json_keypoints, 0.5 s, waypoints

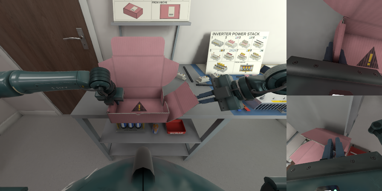R 390 -221 908, 41 54 -73, -82 -13 -55, 9. L 461 143 822, 39 2 -92, -1 -100 -3, 9. Base. Head 0 42. Camera 112 0 1182, 74 0 -67, 0 -100 0
{"right": {"points": [340.9, -286.1, 996.0, 401.5, -219.0, 915.9, 377.7, -222.8, 899.9]}, "left": {"points": [414.0, 140.2, 932.2, 460.5, 128.0, 821.2, 460.7, 157.3, 822.0]}, "base": [0.0, 0.0, 0.000], "head": [-0.001, 0.732]}

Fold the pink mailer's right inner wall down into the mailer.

{"right": {"points": [386.1, -206.1, 1032.9, 441.5, -130.7, 952.5, 423.6, -174.5, 919.7]}, "left": {"points": [413.2, 138.1, 925.6, 458.7, 134.4, 814.2, 459.1, 154.5, 815.5]}, "head": [0.001, 0.730]}
